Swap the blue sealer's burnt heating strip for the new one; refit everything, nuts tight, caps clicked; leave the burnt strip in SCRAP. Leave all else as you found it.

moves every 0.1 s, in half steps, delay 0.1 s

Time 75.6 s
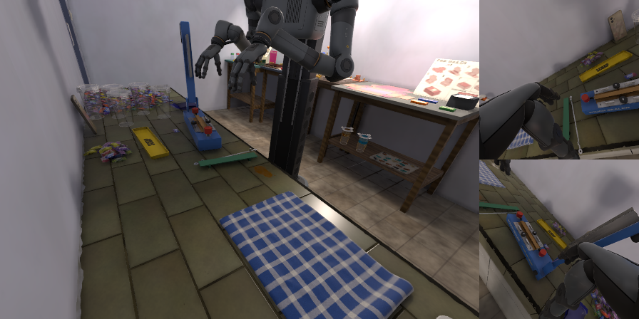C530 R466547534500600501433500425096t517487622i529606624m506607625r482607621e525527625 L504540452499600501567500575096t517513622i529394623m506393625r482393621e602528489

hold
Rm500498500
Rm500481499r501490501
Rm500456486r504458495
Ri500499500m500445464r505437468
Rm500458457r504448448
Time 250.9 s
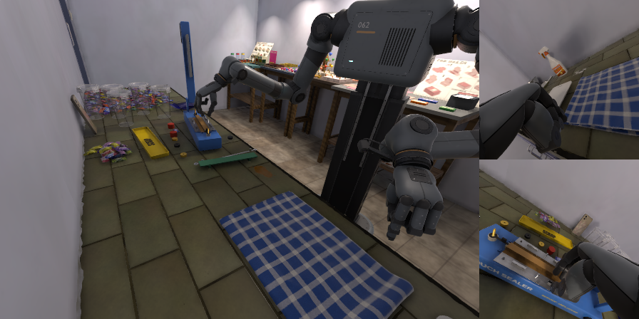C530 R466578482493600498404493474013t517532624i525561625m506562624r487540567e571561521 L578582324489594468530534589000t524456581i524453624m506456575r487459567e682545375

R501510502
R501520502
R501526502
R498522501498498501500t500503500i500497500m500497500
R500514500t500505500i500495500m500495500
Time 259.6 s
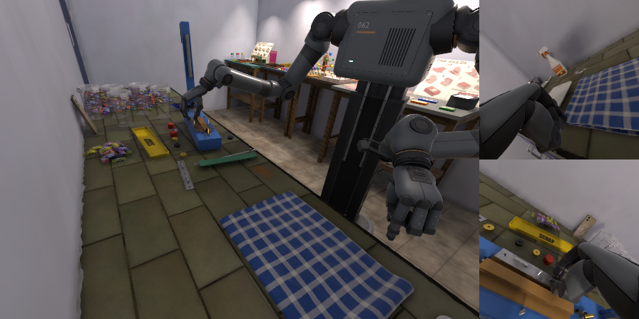C530 R451583477494600498404493474013t516532623i525561625m506561625r487540566e557557519 L578582324489594468530534589000t524456581i524453624m506456575r487459567e681545375

R500506500t500504500m500493499
Rt500506500i499494500m500499499
Rt500506499i499494499
Rt501506498i500497499m500493497
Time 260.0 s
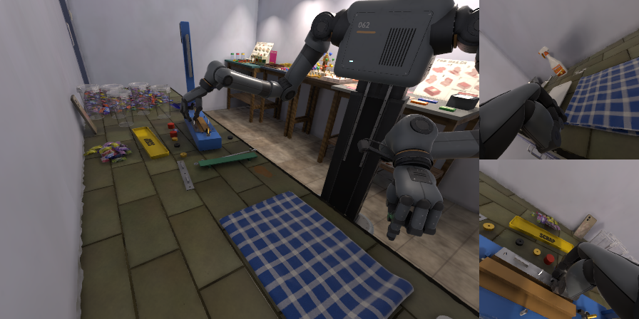C530 R451583477493600498404493474006t516535624i524554625m506560626r487540566e557557519 L578582324489594468530534589000t524456581i524453624m506456575r487459567e681545375

Rt502515494i500494497m500488495r500500498
Rt503524490i499490495m500483493r500500497
Rt503526489i499489495m500483492
R501494502r500500497
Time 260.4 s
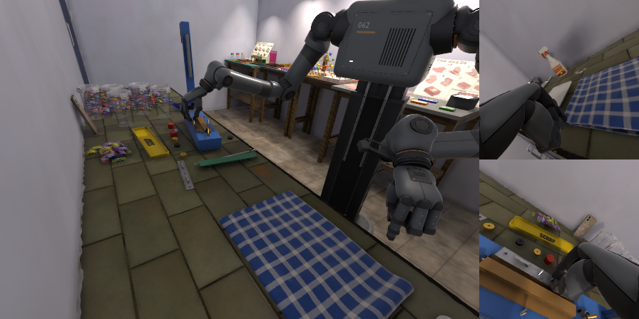C530 R451583477493600498404493474004t516536624i524553624m506559626r487540564e557557519 L578582324489594468530534589000t524456581i524453624m506456575r487459567e681545375

R501484502r500500497
R500474500
R500468500r500500497
R502468499
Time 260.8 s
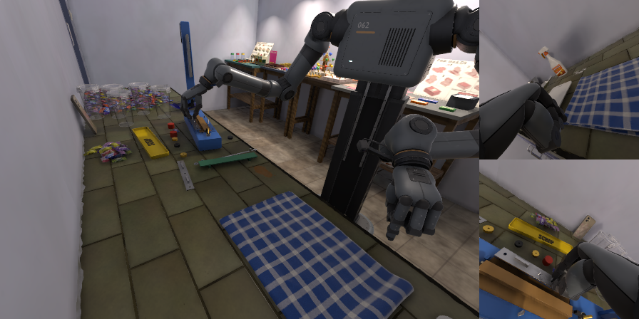C530 R451578477494600498404493474004t516536624i524553624m506559626r487540561e556557519 L578582324489594468530534589000t524456581i524453624m506456575r487459567e681545375

R500474500
R500484500r500501498
hold
hold
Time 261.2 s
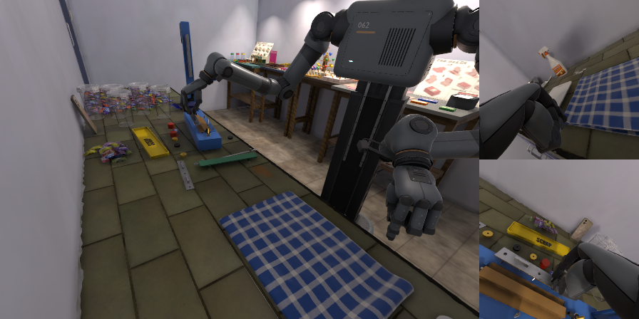C530 R451575477494600498404493474004t516536624i524553624m506559626r487541558e555556519 L578582324489594468530534589000t524456581i524453624m506456575r487459567e681545375

Rr500501499
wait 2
R499486498
R498474490
R498478468
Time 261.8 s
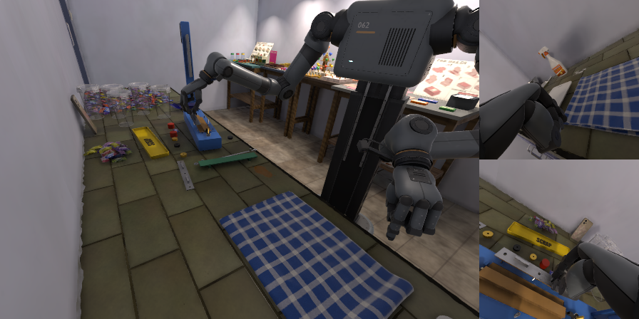C530 R451573477493600498404493474004t516536624i524553624m506559626r487542557e554556518 L578582324489594468530534589000t524456581i524453624m506456575r487459567e681545375

R497496445499500503500
R494514421
R492524398500498504500
R491530385500498504500
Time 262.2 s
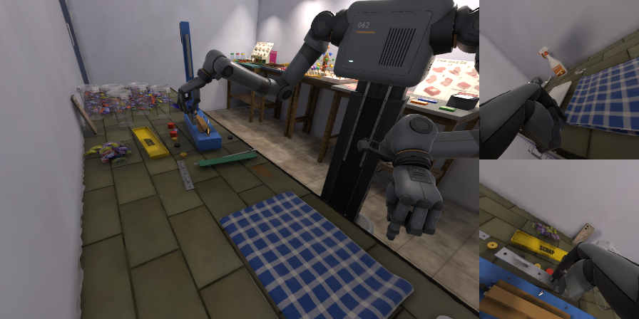C530 R450573463492600498404492474004t516536623i524553624m506559626r487542557e551556510 L578582324489594468530534589000t524456581i524453624m506456575r487459567e681545375

R491532381498500505500
R490532379498500505500
R492532378498500505500
R493532380498500505500
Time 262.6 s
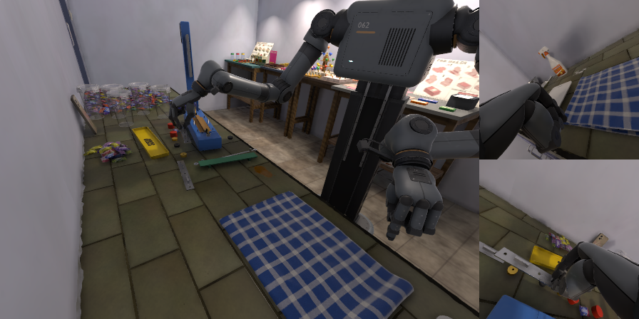C530 R448580437489599497404489474004t516536623i524553624m506559626r487542557e547555494 L578582324489594468530534589000t524456581i524453624m506456575r487459567e681545375

R491532381499498507500
R490530388499498507500
R492530400498500505500
R495536427497500503500
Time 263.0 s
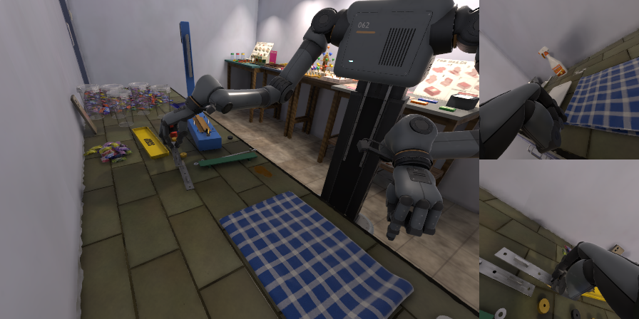C530 R446587415485599497405485473004t516536623i524553624m506559626r487542557e544550482 L578582324489594468530534589000t524456581i524453624m506456575r487459567e681545375

R497540456
R499534486
R499526498m500484492r500501499
R499516503t503519493i500495498m500488494r500500502
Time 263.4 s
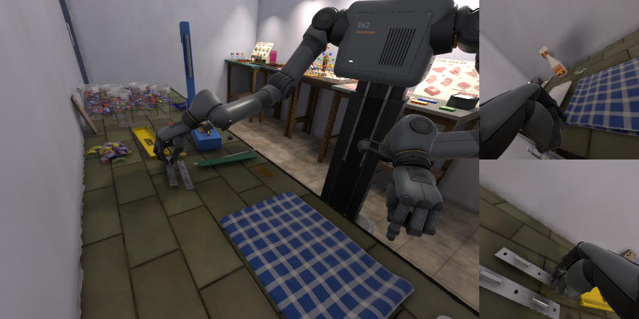C530 R445594404484599496405484473004t516536623i524553624m506559626r487542557e542546473 L578582324489594468530534589000t524456581i524453624m506456575r487459567e681545375

R500506500t501506498i500503500m500496497r500498506
R502502499t501497500i501508501m500502498r500499507
Rt500495500i501508500m500502498r500499506
Ri501507501m500502499r500499505
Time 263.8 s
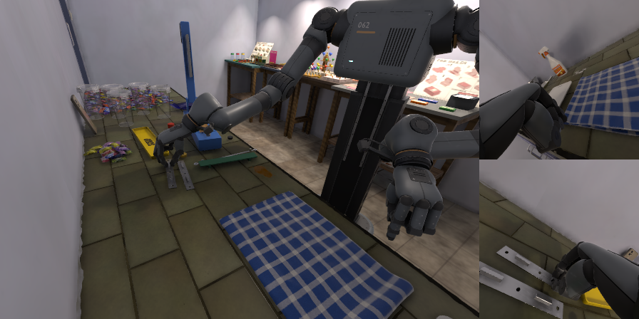C530 R445596404484599495405483473006t517536623i524558624m506560625r487541563e543546473 L578582324489594468530534589000t524456581i524453624m506456575r487459567e681545375

Rt500494501i500503500
hold
Rt500496501i500499500
hold
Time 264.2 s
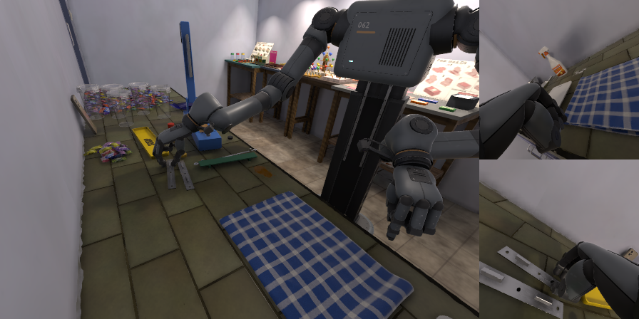C530 R445596404484599495405483473014t517532623i525562625m506562625r487540567e543546473 L578582324489594468530534589000t524456581i524453624m506456575r487459567e681545375

Rm500499500
R501502502
R501490502
R500474504
R501460514t500501500e498508522
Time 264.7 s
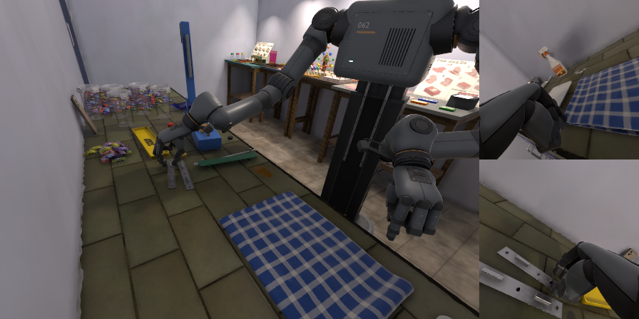C530 R445593404484599495405483473015t517530624i525562625m506561624r487540567e543546473 L578582324489594468530534589000t524456581i524453624m506456575r487459567e681545375

R507458534t500499500i500503500m500503500
R514466563501498497500t500496500i501506500m500507500
R517476590502496495500
R519480607502496495500
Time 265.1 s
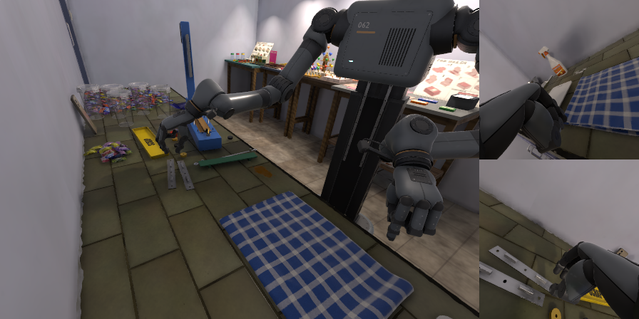C530 R448586417485599496405485472023t517527624i525566625m506567624r487540567e545552485 L578582324489594468530534589000t524456581i524453624m506456575r487459567e681545375

R522480614500496496500
R524480615500496496500i500501500
R524480613502494495500
R524480613502494495500
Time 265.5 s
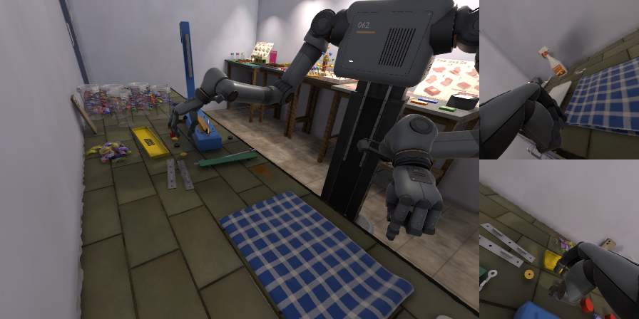C530 R453582441488599496406488468026t517526624i525568625m506568625r487540567e552557502 L578582324489594468530534589000t524456581i524453624m506456575r487459567e681545375

R524482613502496495500
R524482613502496495500
R521482608502496495500
R517484592502496495500
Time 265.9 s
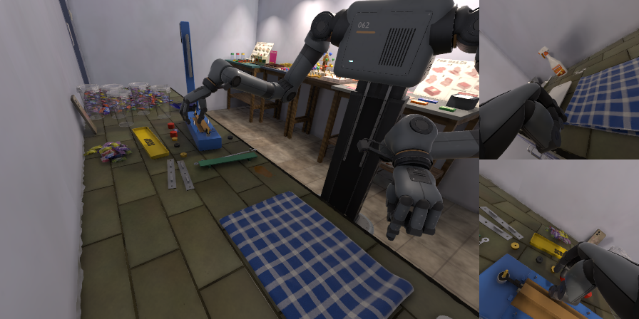C530 R457578462491600497407491465026t517526624i525568625m506568625r487540567e557558515 L578582324489594468530534589000t524456581i524453624m506456575r487459567e681545375

R513492570
R508506542
R504516522
R501512508
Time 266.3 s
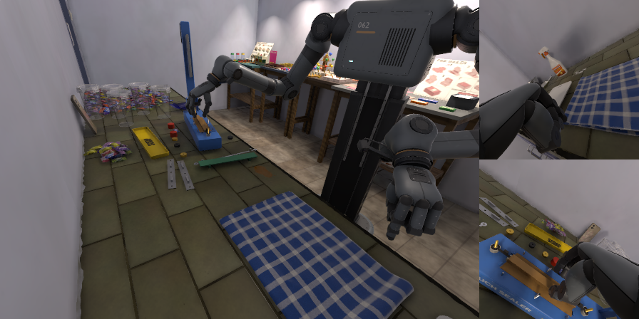C530 R460578475493600497407493464026t517526624i525568625m506568625r487540567e562557525 L578582324489594468530534589000t524456581i524453624m506456575r487459567e681545375

hold
hold
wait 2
R501512497
R501522497499500498500
